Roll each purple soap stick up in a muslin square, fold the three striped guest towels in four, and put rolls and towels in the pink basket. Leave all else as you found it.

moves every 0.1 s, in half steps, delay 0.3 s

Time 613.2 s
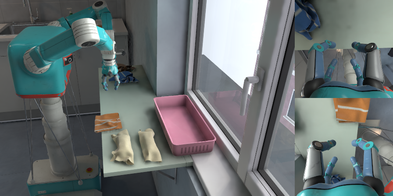C528 R450655574500600500420500560055t500466623i534500624m500534623r466500623e439566511 L443655634499600500580501441056t500534623i535500623m500465623r466500623e424577700

L513490533501466498500
L514490534501466498500
L513492536500466500500
L513494536502466501500
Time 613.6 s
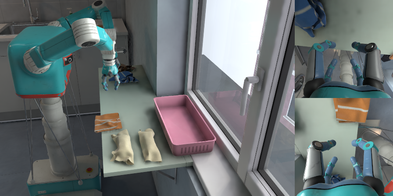C528 R450655574500600500420500560055t500466623i534500624m500534623r466500623e439566511 L445654640499600500591501459056t500534623i535500623m500465623r466500623e422576705

L514492534502466501500
L514490534500466500500
L513490536500466500500
L513492536501464498500
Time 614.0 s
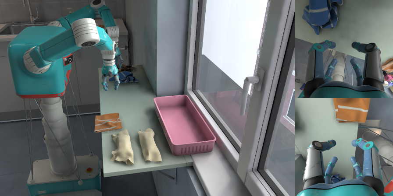C528 R450655574500600500420500560055t500466623i534500624m500534623r466500623e439566511 L449653648499600500599501484056t500534623i535500623m500465623r466500623e419575710

L514492534501464498500
L514492534500466500500
L512492535502466501500
L513492536502466501500
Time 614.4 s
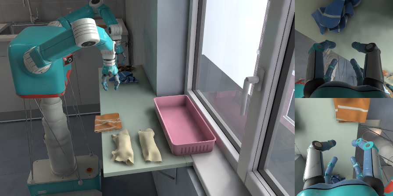C528 R450655574500600500420500560055t500466623i534500624m500534623r466500623e439566511 L452651656500600500599500511056t500534623i535500623m500465623r466500623e416574715

L514492534500466500500e487492512
L514492534500466500500
L514490534501466498500
L512492535501466498500
